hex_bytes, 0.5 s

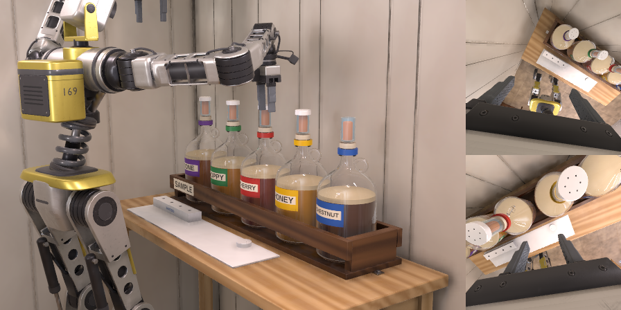R 96 188 1776, 3 100 1, 35 -1 -94, 58. L -280 -82 2163, -1 100 0, 77 0 -64, 110. Base. Camera 589, 0 18 98, 100 1 0

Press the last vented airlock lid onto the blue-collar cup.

52D66AC817F888A85A792800800800800800800000800800800
